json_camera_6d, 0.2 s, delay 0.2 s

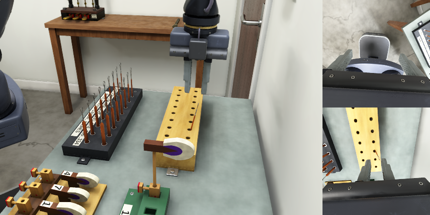R 74 -44 607, -1 87 50, 98 10 -15, 24. L -317 -364 900, 0 87 50, 63 39 -68, 110. Camera 417, 0 -87 -50
{"right": {"position": [0.074, -0.044, 0.607], "rotation": [0.181, -0.490, 0.853, 0.983, 0.098, -0.153], "gripper": 0.024}, "left": {"position": [-0.317, -0.364, 0.900], "rotation": [0.780, -0.308, 0.544, 0.625, 0.389, -0.676], "gripper": 0.110}}

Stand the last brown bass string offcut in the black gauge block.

{"right": {"position": [0.078, 0.021, 0.640], "rotation": [0.181, -0.489, 0.853, 0.983, 0.092, -0.157], "gripper": 0.024}, "left": {"position": [-0.317, -0.364, 0.900], "rotation": [0.780, -0.308, 0.545, 0.626, 0.388, -0.676], "gripper": 0.110}}
